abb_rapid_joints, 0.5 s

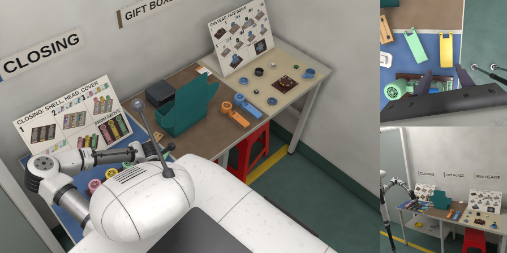R joints -13 104 108 126 -80 -54 145, 518 -338 71, 6 -27 -96, -99 -15 -2, 56. Torso joints 667. Base. Camera -90 165 1283, 44 -48 -76, -73 -68 1
MoveAbsJ [-12.9,103.9,108.1,126.2,-80.1,-54.1,145.0], vmax, fine, tool0;
g_MoveTo 56.2;
Set_torso [667.3];
Set_base [0.0,0.0,0.0];

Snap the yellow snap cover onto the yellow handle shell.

MoveAbsJ [-7.0,99.3,110.4,119.6,-80.7,-50.7,158.1], vmax, fine, tool0;
Set_base [0.1,-0.1,0.0];
